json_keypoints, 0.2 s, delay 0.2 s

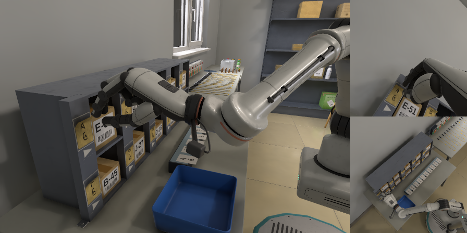R 616 621 314, 83 17 -53, 52 11 85, 4, tips 21 54 177, 34 79 178, 9 79 178, -14 57 94, -31 55 85. Base. Camera 249 925 485, 48 -80 -36, -85 -52 1
{"arm": {"points": [516.1, 600.3, 378.0, 609.3, 619.3, 303.8, 622.0, 621.9, 324.5], "thumb": [21.0, 53.5, 176.9], "index": [33.9, 79.3, 177.9], "middle": [8.6, 79.3, 178.2], "ring": [-13.9, 57.0, 93.9], "little": [-30.6, 55.1, 84.7]}, "base": [0.0, 0.0, 0.000]}

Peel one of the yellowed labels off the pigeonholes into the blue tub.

{"arm": {"points": [522.1, 603.0, 376.3, 615.5, 622.1, 302.4, 628.0, 624.7, 322.8], "thumb": [21.2, 54.0, 177.0], "index": [34.0, 78.9, 178.5], "middle": [8.7, 79.1, 178.5], "ring": [-13.9, 57.0, 93.3], "little": [-30.3, 55.0, 84.6]}}
